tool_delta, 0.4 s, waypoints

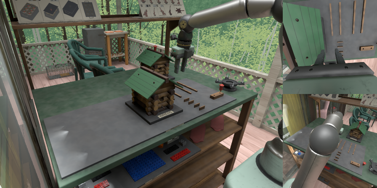R 194 297 876, -5 100 7, 83 0 55, 34. Camera 504, 0 44 90, 100 0 0

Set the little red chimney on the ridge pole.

R482619537500509500500
